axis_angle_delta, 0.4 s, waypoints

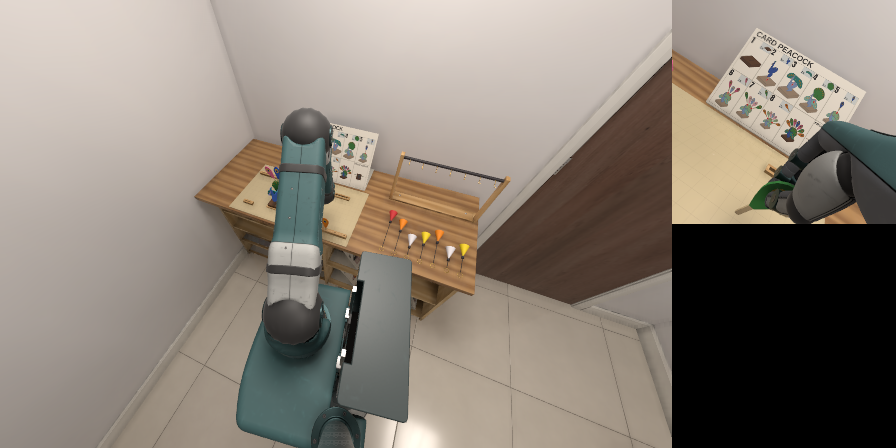R 156 -571 948, 23 -15 -96, -15 -98 12, 0, tips 14 38 124, 20 51 125, 4 52 125. Base. Head -78 54. Camera -46 103 1717, 12 -57 -81, -98 -21 0

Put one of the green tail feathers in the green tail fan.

position: 0.1 0.0 0.0; rotation: 0.82 0.57 0.05 0.5; thumb: 0.1 1.1 -0.3; index: -0.1 -0.9 -0.4; middle: 0.0 -0.4 -0.2
base: -9.6 -0.9 11.3
head: 0.6 0.1
